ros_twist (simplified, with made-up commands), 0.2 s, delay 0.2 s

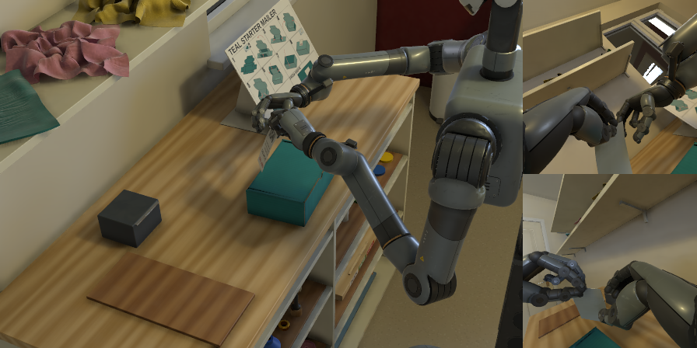R 592 -47 197, -8 88 -46, 83 32 46, 30, tips 17 24 124, 26 70 125, 6 70 124, -13 40 67. L 550 -13 232, 74 -36 -57, -51 26 -82, 0, tips 16 -42 122, 24 -52 124, 6 -53 123, -13 -42 58. Base. Camera -62 1414 1248, 34 -73 -60, -92 -39 -5

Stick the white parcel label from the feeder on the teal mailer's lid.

right_twist: {linear: {x: -0.013, y: 0.068, z: -0.037}, angular: {x: 0.00, y: 0.01, z: 0.04}}
right_gripper: {position: 0.017}
right_thumb: {thumb_x: 0.000, thumb_y: 0.000, thumb_z: 0.000}
right_index: {index_x: 0.000, index_y: -0.006, index_z: 0.003}
right_middle: {middle_x: 0.000, middle_y: -0.018, middle_z: 0.001}
right_ring: {ring_x: 0.000, ring_y: 0.000, ring_z: 0.006}
left_twist: {linear: {x: 0.001, y: 0.000, z: 0.002}, angular: {x: 0.00, y: 0.00, z: 0.00}}
left_gripper: {position: 0.001}
left_thumb: {thumb_x: 0.000, thumb_y: 0.000, thumb_z: 0.000}
left_index: {index_x: 0.000, index_y: 0.000, index_z: 0.000}
left_middle: {middle_x: 0.000, middle_y: 0.000, middle_z: 0.000}
left_ring: {ring_x: 0.000, ring_y: 0.000, ring_z: 0.000}
cmd_vel: {linear: {x: 0.000, y: 0.000}, angular: {z: 0.00}}
